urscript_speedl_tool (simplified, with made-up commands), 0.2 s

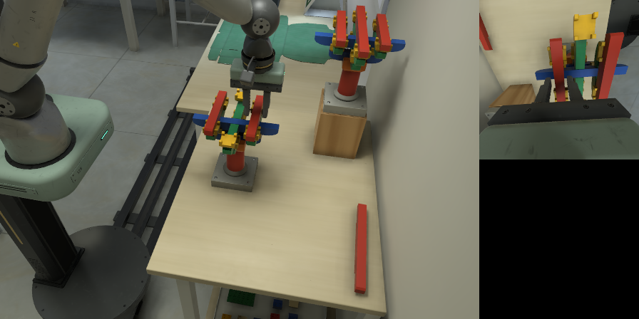R 44 544 714, 1 100 2, -98 1 18, 31. Base. Camera 1524, 1 70 71, 100 -1 0

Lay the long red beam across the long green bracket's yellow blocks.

speedl(in_tool([0.060, -0.084, -0.092, 0.00, 0.00, 0.00]), a=5)
rq_move(183)
set_base([0.000, 0.000, 0.00])
